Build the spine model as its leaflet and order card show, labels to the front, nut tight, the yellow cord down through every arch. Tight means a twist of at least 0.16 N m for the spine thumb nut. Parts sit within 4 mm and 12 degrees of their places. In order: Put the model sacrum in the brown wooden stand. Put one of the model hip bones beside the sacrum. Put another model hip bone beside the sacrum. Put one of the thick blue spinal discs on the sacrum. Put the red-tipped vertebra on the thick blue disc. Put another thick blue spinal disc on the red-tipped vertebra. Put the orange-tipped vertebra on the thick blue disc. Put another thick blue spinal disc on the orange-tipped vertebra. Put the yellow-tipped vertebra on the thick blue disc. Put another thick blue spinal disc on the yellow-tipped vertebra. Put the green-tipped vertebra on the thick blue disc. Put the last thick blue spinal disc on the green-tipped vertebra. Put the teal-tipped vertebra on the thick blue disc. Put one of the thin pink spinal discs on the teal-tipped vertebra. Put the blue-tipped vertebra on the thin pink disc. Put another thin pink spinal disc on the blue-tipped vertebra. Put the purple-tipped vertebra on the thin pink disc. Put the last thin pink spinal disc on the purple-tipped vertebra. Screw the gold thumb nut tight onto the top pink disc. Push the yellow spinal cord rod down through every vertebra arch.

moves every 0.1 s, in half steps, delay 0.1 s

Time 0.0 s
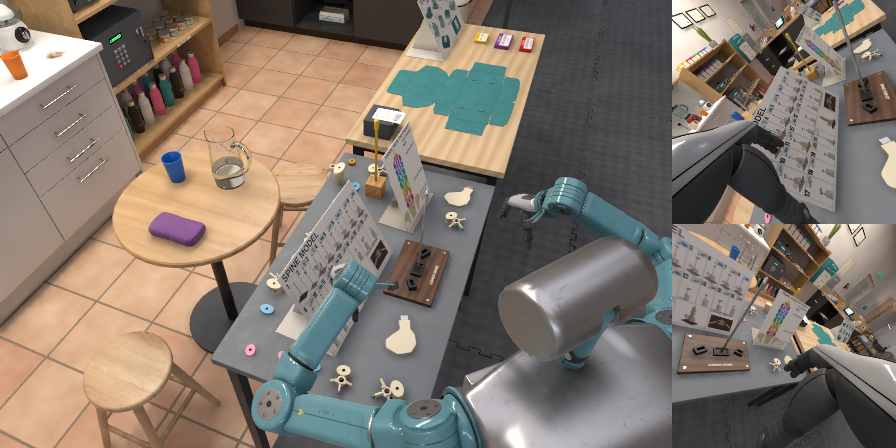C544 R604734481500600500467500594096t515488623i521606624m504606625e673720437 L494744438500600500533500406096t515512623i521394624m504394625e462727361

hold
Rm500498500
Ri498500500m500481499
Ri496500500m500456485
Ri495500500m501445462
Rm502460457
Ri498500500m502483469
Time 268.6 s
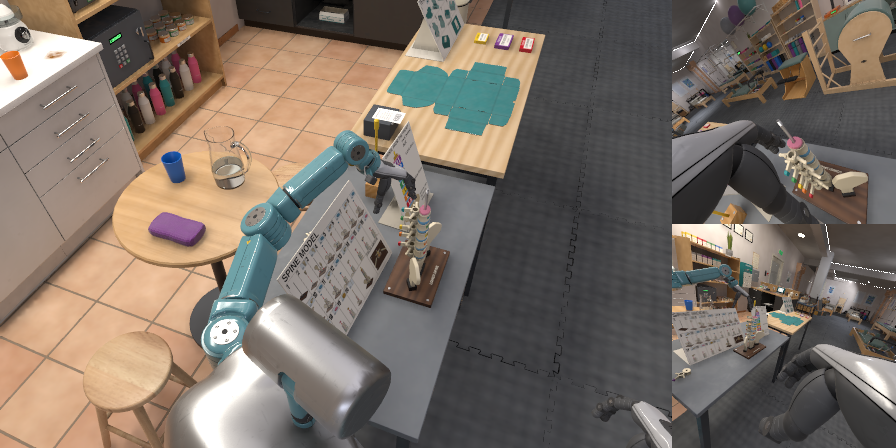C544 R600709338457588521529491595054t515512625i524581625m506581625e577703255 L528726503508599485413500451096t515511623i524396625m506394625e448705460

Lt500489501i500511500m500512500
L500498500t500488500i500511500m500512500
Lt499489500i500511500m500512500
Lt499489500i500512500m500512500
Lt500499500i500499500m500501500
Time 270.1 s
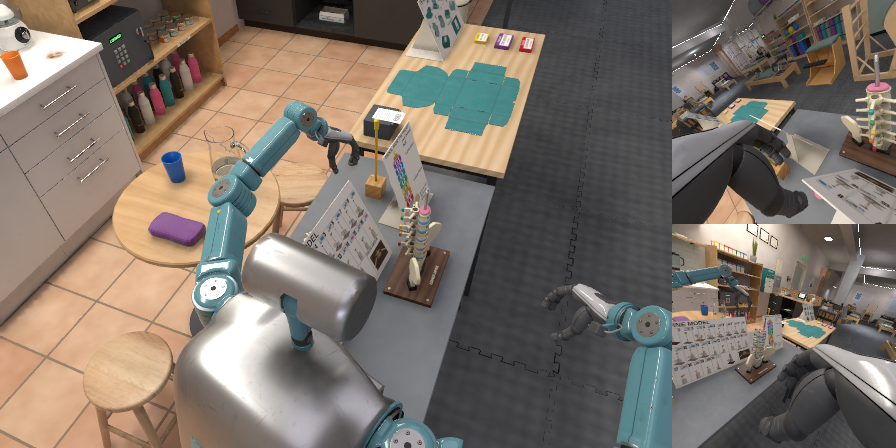C544 R595709400454588512509491599054t515512625i524581625m506581625e589703308 L492726547511598487424500434049t515485625i524420625m506421625e425705487

Li500499500m500499500 B513513517
hold
hold
hold
hold
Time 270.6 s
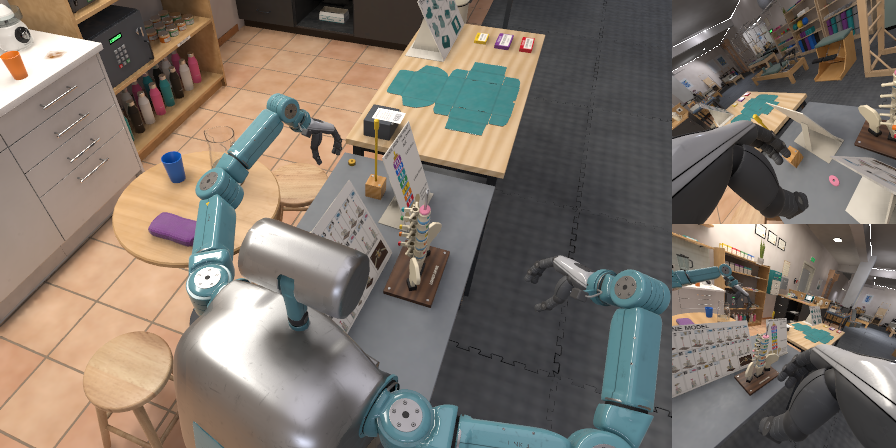C544 R593709412453588510505491599054t515512625i524581625m506581625e591703326 L483726554512599487427500431052t515486624i524420625m506420625e416705494

hold
hold
hold
L497508498502506501500
L494520494504514505500
L487538486509526508500
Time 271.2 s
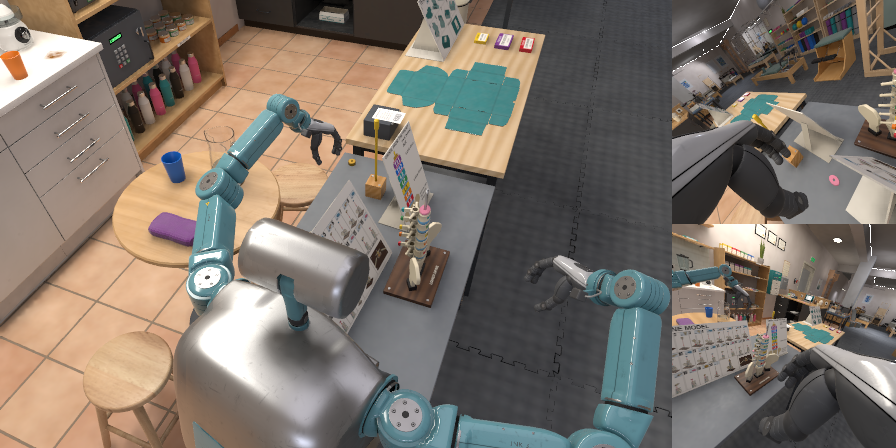C544 R593709413453588510504491599054t515512625i524581625m506581625e591703326 L483727554511599488426500432052t515487624i524420625m506420625e416705494

L481552480513536510500
L476568477517546510500
L473576474520554509500
L470582472523558508500
L468582471524558506500
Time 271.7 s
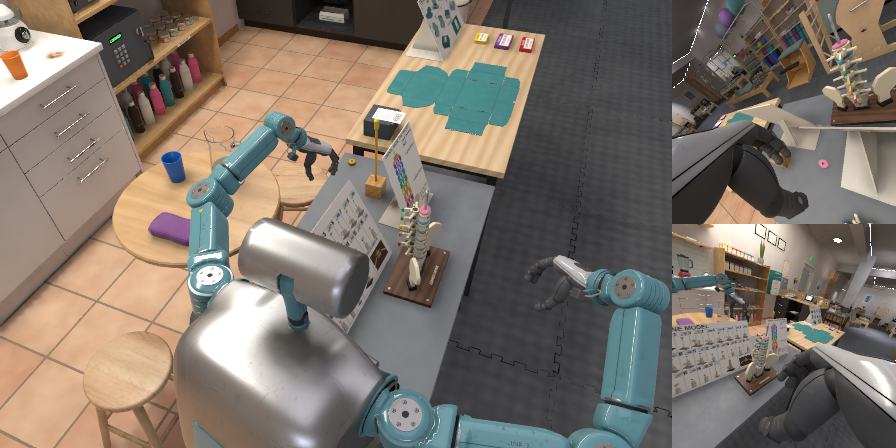C544 R593709413453588510504491599054t515512625i524581625m506581625e591703326 L477742550500600499407500462052t515487624i524420625m506420625e408713493

L466582470523556504500
L466582470524556502500
L466582472524558498500e453522478
L466582472525558496500
L465582473524556493500
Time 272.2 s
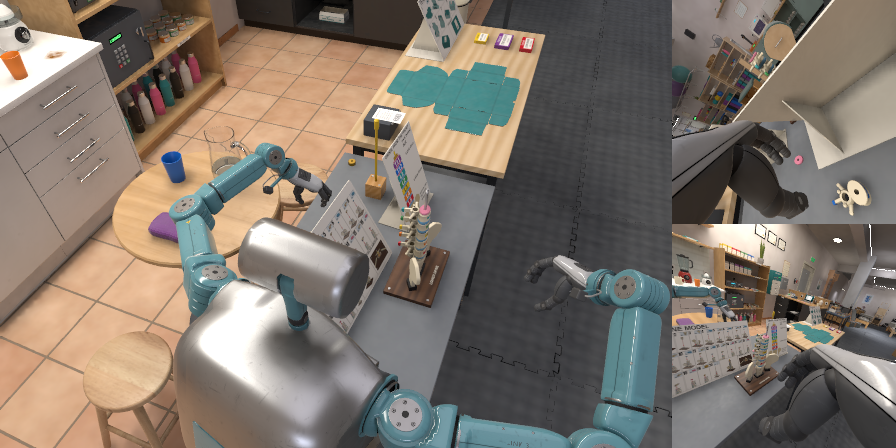C544 R593709413453588510504491599054t515512625i524581625m506581625e591703326 L468763543503597522401500514052t515487624i524420625m506420625e395722488

L465584473523556492500
L469580478519554490500
L473578483518548489500
L484568491512536491500
L494556499508522493500
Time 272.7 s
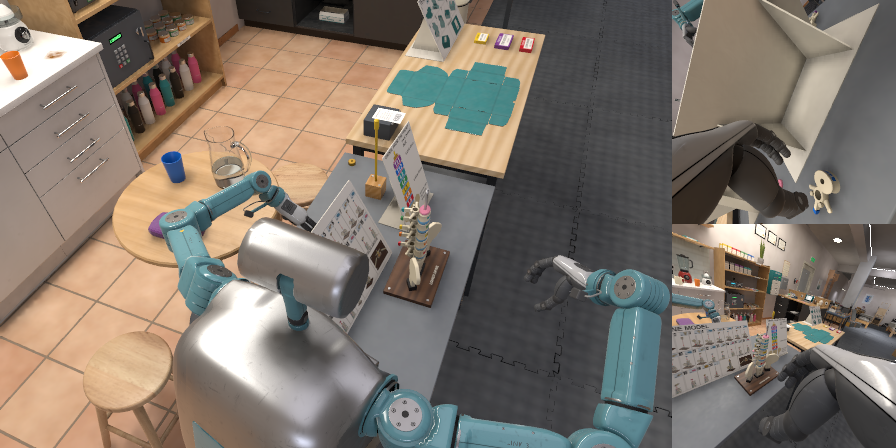C544 R593709413453588510504491599054t515512625i524581625m506581625e591703326 L461785537525590534419500559052t515487624i524420625m506420625e388729483

L501538503504512497500
L503522504
L503510504502502501500
hold
L502502501
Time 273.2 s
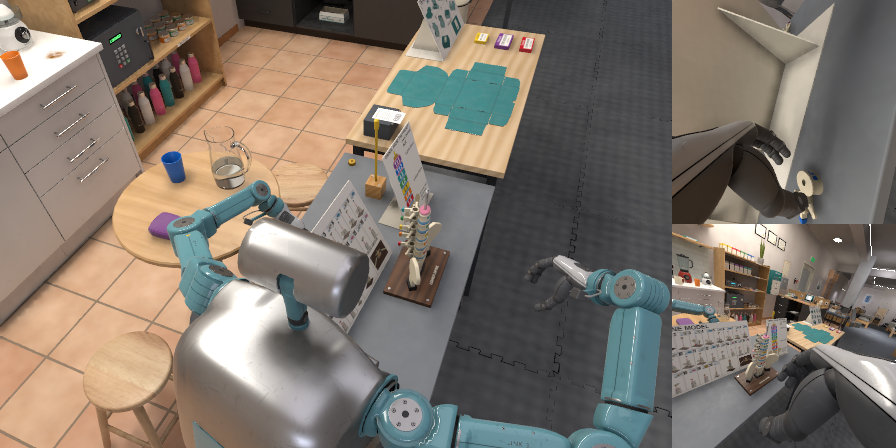C544 R593709413453588510504491599054t515512625i524581625m506581625e591703326 L461794537532588534427500568052t515487624i524420625m506420625e391734483

hold
L500500500
hold
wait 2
L504514505500496500500
L510528510500494500500
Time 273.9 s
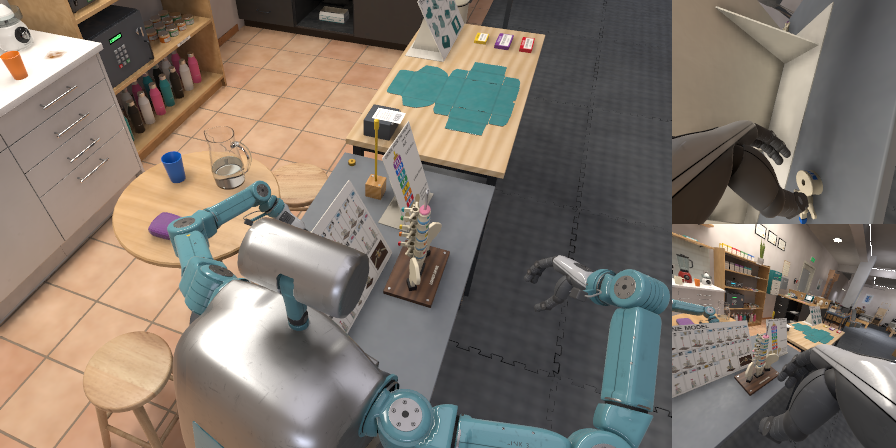C544 R593709413453588510504491599054t515512625i524581625m506581625e591703326 L461794537532588535427500568052t515487624i524420625m506420625e392734483

L515538515500494500500
L516540516t500497500i500503500m500503500
L512530511500498500500t500491500i500508500m500508500
L506516506t500488500i500512500m500512500
L501506503t500489500i500511500m500511500
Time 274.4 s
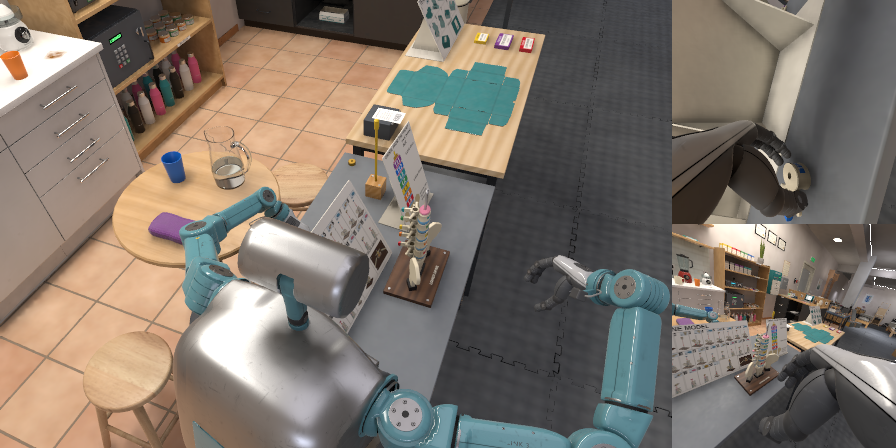C544 R593709413453588510504491599054t515512625i524581625m506581625e591703326 L464803540531588535424500565045t515483624i524423625m506423625e398739484

Lt500499500i500501500m500501500
Lt501494498i500500499m500501498
Lt501488497i499502498m500503497
Li499504499m500505498
Lt501489498i499507499m500507499
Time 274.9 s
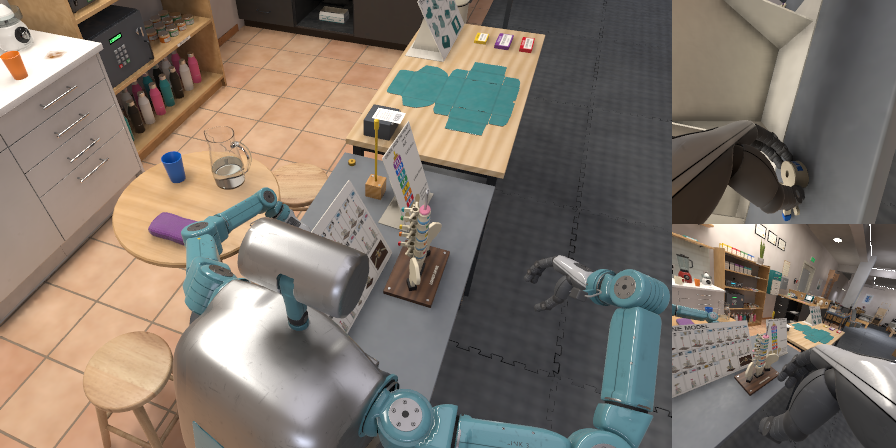C544 R593709413453588510504491599054t515512625i524581625m506581625e591703326 L464803541530588536424500565034t515477624i524429625m506428625e399739484

L500498500
L500486500e493488505
L501472503i500506499e488480505
L503456504500498500500
L506446510498496499500
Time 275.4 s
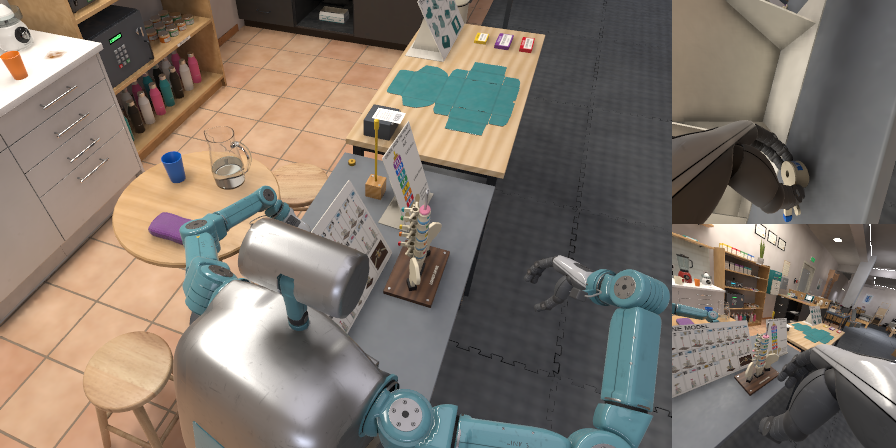C544 R593709413453588510504491599054t515512625i524581625m506581625e591703326 L464800541530588536424500565033t516477624i524430625m506429625e397736485

L517438530498488499500
L528432552496478500500
L540426573493468501500t499492499i499503500m500504499
L546422581494462499500
L551414577496458500500i499504499
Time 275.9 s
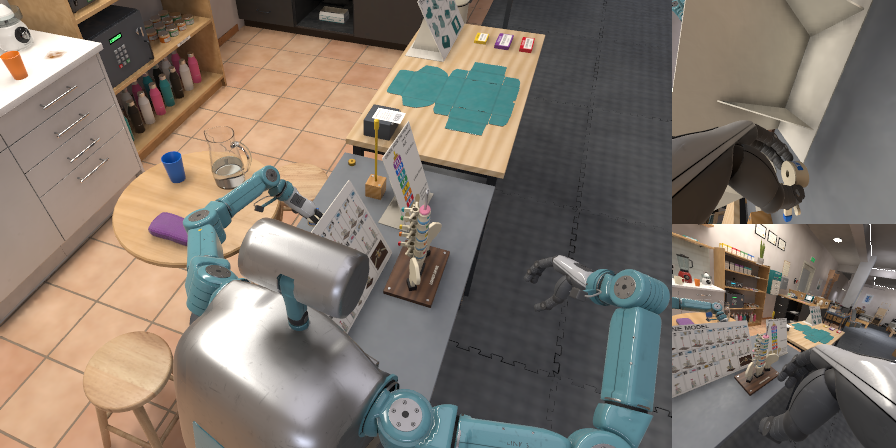C544 R593709413454588510504491599054t515512625i524581625m506581625e591703326 L469784551525590537415502552034t516478624i524430625m506429625e404732489

L554408567497456501500t500490498m500505498
L557398550497452501500t501488498i499505499m500506498e544444515
L559392530499448502500t501488497e524438514
L558386514501448503500e517440507
L559384501501448503500
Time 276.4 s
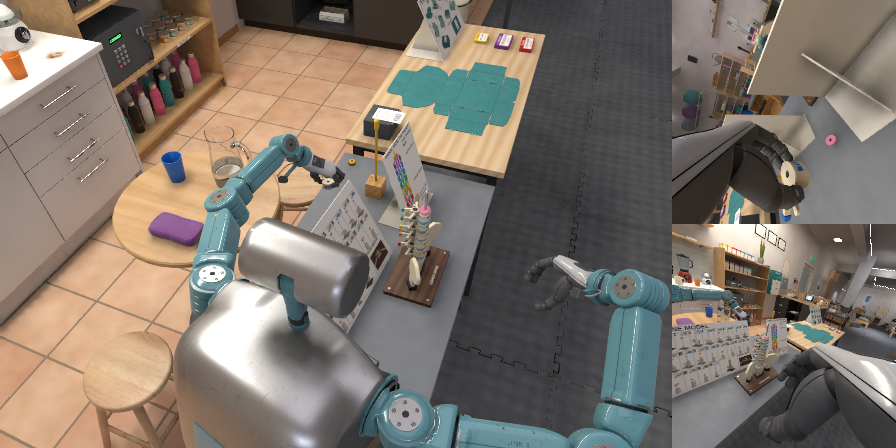C544 R593709413454588510504491599054t515512625i524581625m506581625e591703326 L483759567508591540401503513033t515477624i524430625m506429625e418718494

L558386491501448503500
L553392484501452503500
L545406481501458503500
L535424483501466503500
L523450488501478503500
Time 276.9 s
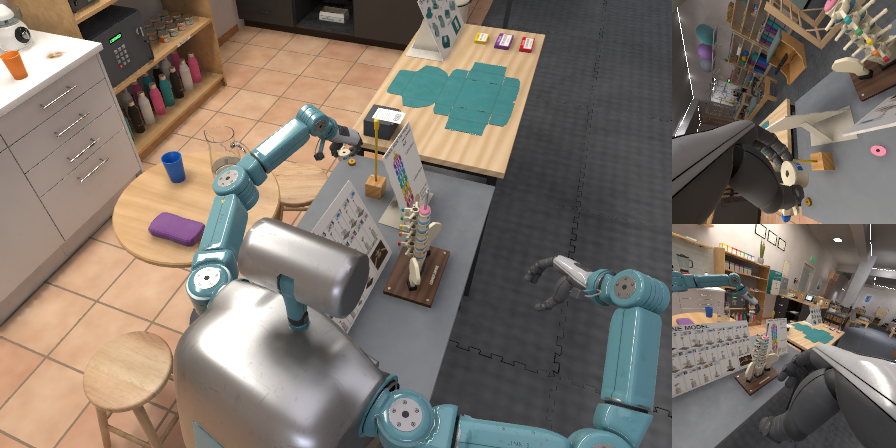C544 R593709413453588510504491599054t515512625i524581625m506581625e591703326 L496730565487591540405500470033t515477624i523429625m506429625e428703494

L514470492499486502500
L506486497
hold
hold
hold
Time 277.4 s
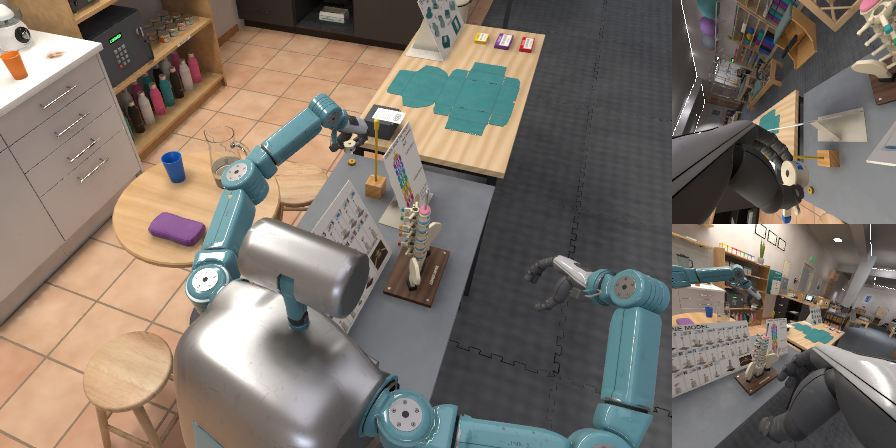C544 R593709413453588510504491599054t515512625i524581625m506581625e591703326 L500722563481591538409498458033t515477624i523429626m506429625e434698493

hold
hold
hold
L501502498
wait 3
B499500495
B499499482
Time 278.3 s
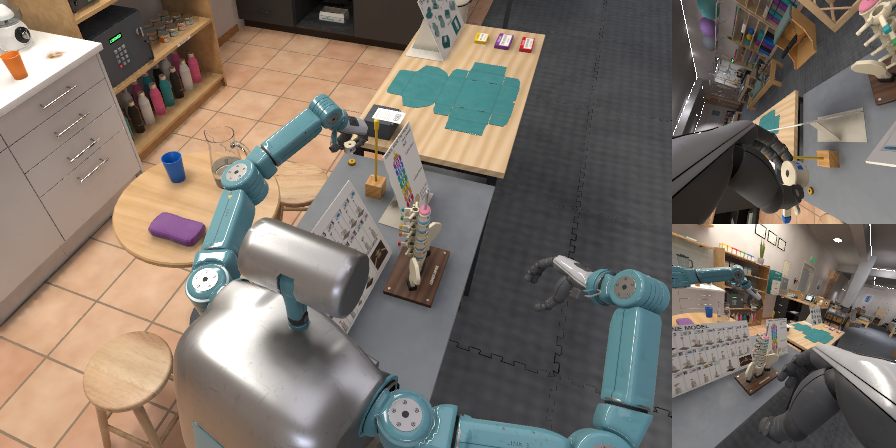C544 R593709412454588510505491599054t515512625i524581625m506581625e591703326 L500722562481591538409498459033t515477624i523429626m506429625e433698493

B500499464
B500499450
B499498442
B499498442
B499499449
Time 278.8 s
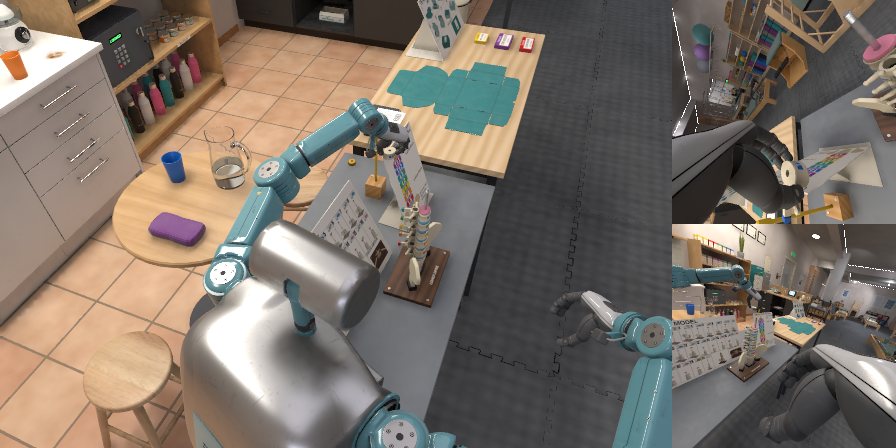C544 R599709388456588518521491597054t515512625i524581625m506581625e584703306 L533722551488591540403498474033t515477624i523429626m506429625e453698494

B499499462
B499500480
L499500502
hold
hold
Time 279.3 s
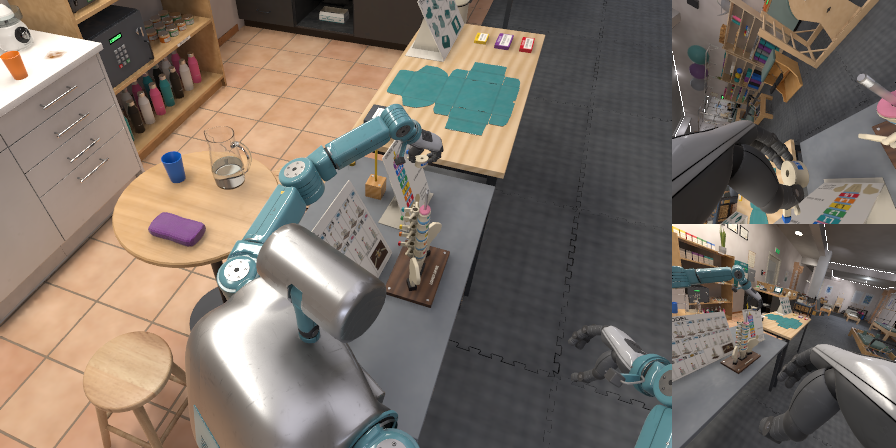C544 R601709374458588522530491595054t515512625i524581625m506581625e576703291 L550722543492591541401498484033t515477624i523429626m506429625e468698493

hold
hold
hold
L501500498
L500494488500494500500
L500486475502486501500
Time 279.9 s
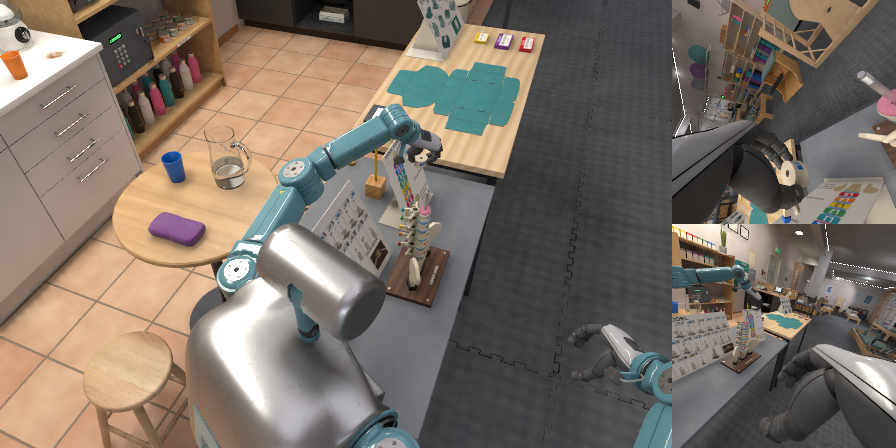C544 R601709374458588522530491595054t515512625i524581625m506581625e577703291 L550722543491591541401498483033t515477624i523429626m506429625e468698493

L501472453503476499500
L501462432503466499500
L502456414504458500500
L505458404503454502500
L504476406503454502500
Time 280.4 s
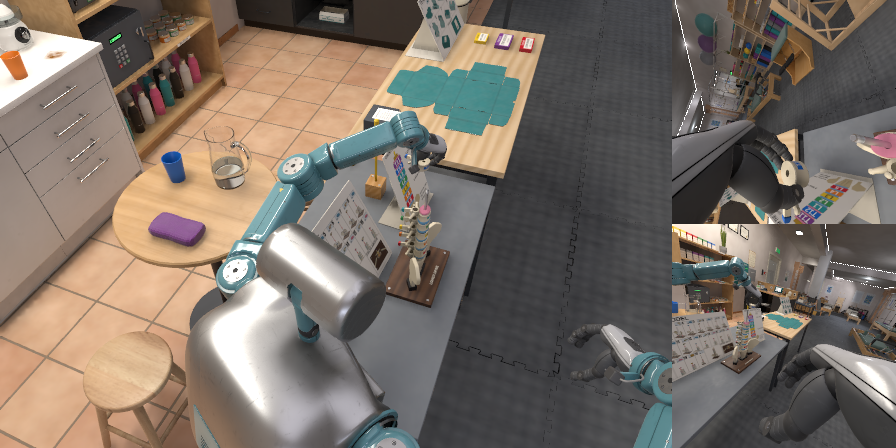C544 R601709374458588522530491595054t515512625i524581625m506581625e577703291 L550715529482590540408499460033t515477624i523429626m506429625e469694492

L502494414503456502500
L500506434502466501500
L501508453502476501500e527492481
L501508473500486500500e518492487
L501504487499494502500
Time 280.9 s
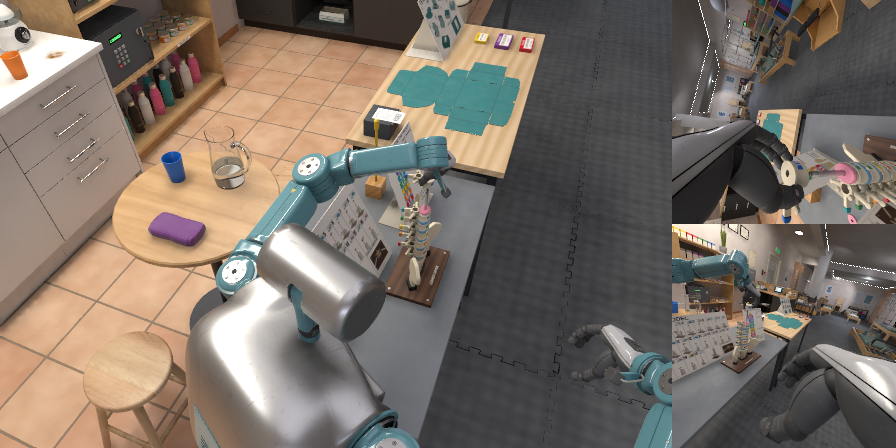C544 R601709374458588522530491595054t515512625i524581625m506581625e577703291 L550713509468588534427501431033t515477624i523429626m506429625e478690486

L500504496499498502500
hold
L500500500
hold
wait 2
Lt500490498i500506498
